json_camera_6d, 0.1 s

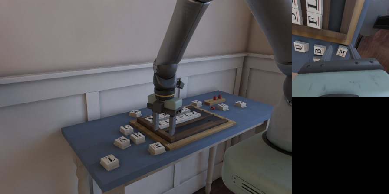R 63 113 762, 1 94 34, 79 20 -58, 54. Base. Camera 1212, 1 -95 -31
{"arm": {"position": [0.063, 0.113, 0.762], "rotation": [0.614, -0.276, 0.740, 0.789, 0.205, -0.579], "gripper": 0.054}, "base": [0.000, 0.000, 0.000]}

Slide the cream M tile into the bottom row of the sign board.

{"arm": {"position": [0.044, 0.127, 0.739], "rotation": [0.838, -0.167, 0.520, 0.546, 0.271, -0.792], "gripper": 0.054}, "base": [0.000, 0.000, 0.000]}
